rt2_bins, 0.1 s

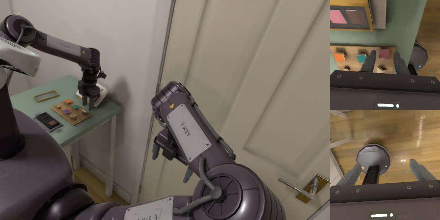R 390 -210 1097, 0 0 -100, 0 -100 0, 110. L 531 372 911, -11 0 -99, -2 -100 0, 39. Base. Camera -35 -396 1663, 68 40 -61, 60 -78 17

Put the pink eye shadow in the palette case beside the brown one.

0 128 128 128 128 128 128 0 128 128 125 128 131 130 164 128 128 128
